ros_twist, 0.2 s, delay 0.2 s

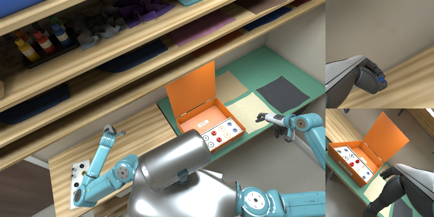R 471 -327 263, 0 0 -100, 63 78 0, 96, tips 15 -12 123, 21 106 124, 4 106 125. L 294 535 154, 20 3 -98, -57 -81 -14, 9, tips 15 -34 124, 21 -58 125, 4 -59 125. Base. Camera -56 -77 1178, 48 29 -83, 29 -94 -16

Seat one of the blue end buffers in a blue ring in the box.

right_twist: {linear: {x: 0.000, y: 0.000, z: 0.000}, angular: {x: 0.00, y: 0.00, z: 0.00}}
right_gripper: {position: 0.096}
right_thumb: {thumb_x: 0.000, thumb_y: 0.000, thumb_z: 0.000}
right_index: {index_x: 0.000, index_y: 0.000, index_z: 0.000}
right_middle: {middle_x: 0.000, middle_y: 0.000, middle_z: 0.000}
left_twist: {linear: {x: 0.146, y: -0.177, z: 0.015}, angular: {x: 0.00, y: 0.00, z: -0.42}}
left_gripper: {position: 0.000}
left_thumb: {thumb_x: 0.000, thumb_y: 0.000, thumb_z: 0.000}
left_index: {index_x: 0.000, index_y: 0.000, index_z: 0.000}
left_middle: {middle_x: 0.000, middle_y: 0.000, middle_z: 0.000}
cmd_vel: {linear: {x: 0.000, y: 0.000}, angular: {z: 0.00}}
